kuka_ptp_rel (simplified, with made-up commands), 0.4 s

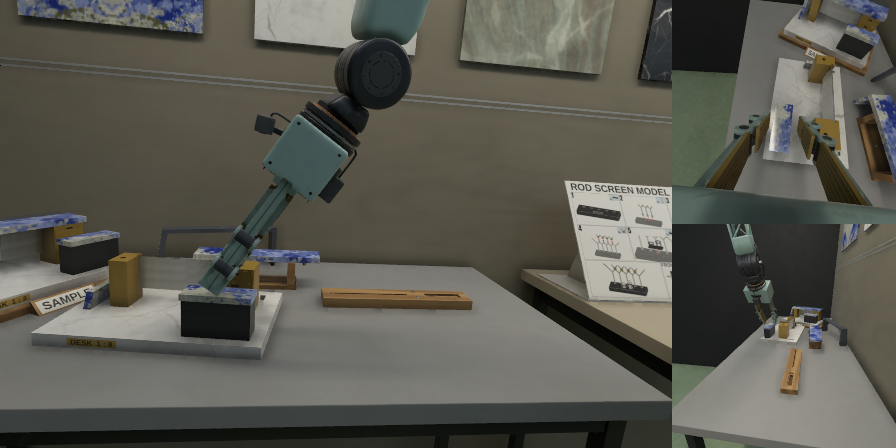R joints 41 48 119 -49 -24 16, 713 -463 972, 55 -8 -83, -12 -99 1, 56. Torso joints 266. Camera 627 94 1151, -12 -97 -19, -99 11 7

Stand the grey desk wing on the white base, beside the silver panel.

PTP_REL {A1 -1.12, A2 -2.81, A3 -4.38, A4 9.34, A5 12.18, A6 -13.70}
GRIP(51.5)
